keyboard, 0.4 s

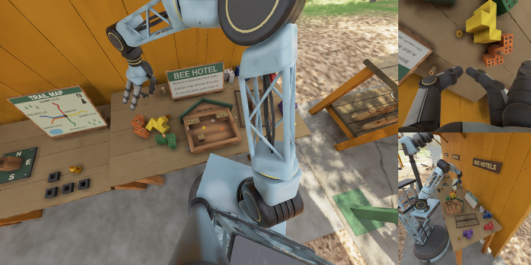R -273 562 493, -3 100 -4, -65 -5 -76, 5, tips 0 -16 176, 30 122 159, 0 13 178, -30 122 159. Base. Camera 759, 0 91 41, 100 0 0

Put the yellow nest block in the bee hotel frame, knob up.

> z25 thumb 0 -9 0 middle 0 9 0
